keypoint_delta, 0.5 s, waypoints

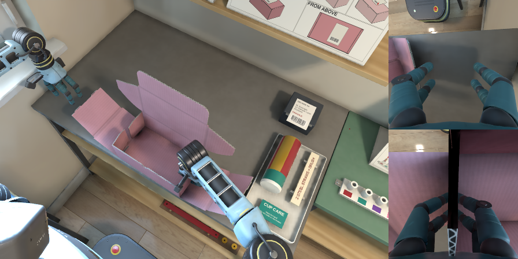R 46 919 325, 6 99 10, -84 0 55, 0, tips 19 -7 129, 19 5 130, -19 6 130, -19 -6 130. L -403 837 590, 20 97 -13, -81 24 54, 72, tips 19 44 131, 19 -44 131, -19 -44 131, -19 44 131. Base. Camera 940, 5 88 48, 100 -5 0

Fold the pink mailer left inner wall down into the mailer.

R502503502499500497499500497t500521488i500469477m500468477r500533477 L530560480496501503504499497t500500500i500499500m500499500r500500500 B500500499
